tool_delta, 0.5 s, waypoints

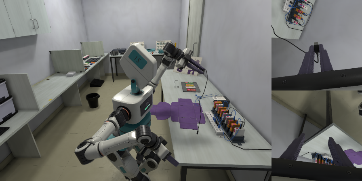R 141 647 599, 51 82 26, -45 0 89, 70. L 404 321 983, 81 58 -7, 52 -67 53, 15. Base. Camera 860, -2 40 91, 100 6 0

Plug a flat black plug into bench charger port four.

R500500500 L511497513499499495485
